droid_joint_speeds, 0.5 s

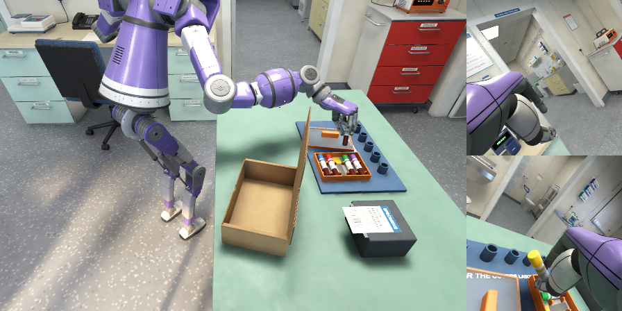R joints -18 45 49 96 4 -66 63, 211 -748 93, 0 -37 -93, 14 -92 36, 3, tips 15 33 124, 16 58 126, 7 45 63, -10 43 56. L joints 13 54 14 134 21 -59 41, 487 348 243, 57 8 -82, -81 -12 -57, 16, tips 15 -25 124, 15 -68 126, 6 -43 75, -10 -40 66. Torso joints 481. Base. Camera -594 -955 626, 57 50 -65, 66 -75 0

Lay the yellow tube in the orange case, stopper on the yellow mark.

[-0.78, 0.20, 0.11, -0.25, 0.38, 0.49, -1.02, 1.00, 0.000, 0.009, -0.004, 0.002, -0.010, -0.005, 0.000, 0.000, 0.000, 0.000, 0.000, 0.000, 0.00, 0.00, 0.00, 0.00, 0.00, 0.00, 0.00, 0.84, 0.000, 0.000, 0.000, 0.000, 0.000, 0.000, 0.000, 0.000, 0.000, 0.000, 0.000, 0.000, 0.000, 0.000, 0.000, 0.000]
